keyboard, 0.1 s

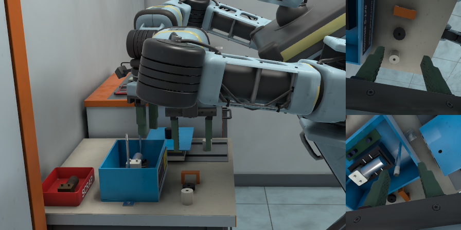R -75 370 1196, -1 100 0, 44 0 90, 46. L 30 374 1060, 0 100 0, 100 0 -9, 60. Base. Camera 1290, -1 27 96, 100 4 0

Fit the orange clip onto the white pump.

R> d5 w15 q11 L> a1 f5 w17
